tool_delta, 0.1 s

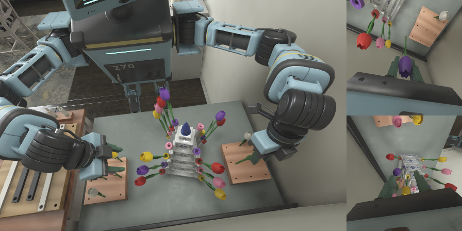R -187 508 158, 37 91 18, -23 -10 97, 52. L 233 480 149, -3 99 -14, 96 7 29, 27. Base. Camera 853, -3 85 53, 100 3 0

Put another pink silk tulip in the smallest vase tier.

R552509513504504507500 L502468461504505506499 B500500500
